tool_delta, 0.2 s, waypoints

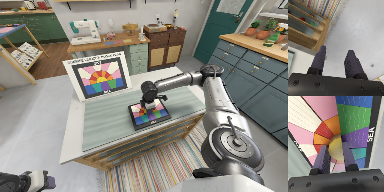R 26 517 357, 0 100 0, 34 0 -94, 29. L -378 501 -14, -1 100 0, -77 -1 -64, 42. Base. Head -60 47. Camera 1322, 0 74 68, 100 0 0

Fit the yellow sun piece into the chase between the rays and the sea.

R500500502500500500494 L500500500 B500500500 E501500
